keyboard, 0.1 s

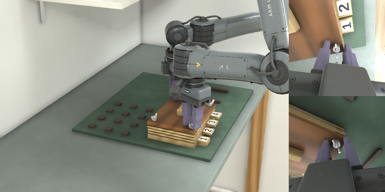R 97 650 1452, 0 100 -1, -18 1 98, 28. L 134 650 1247, 0 100 0, 65 0 -76, 28. Base. Camera 737, 0 41 91, 100 1 0

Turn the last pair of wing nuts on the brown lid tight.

R> d1 r15 w1 L> r14 w1
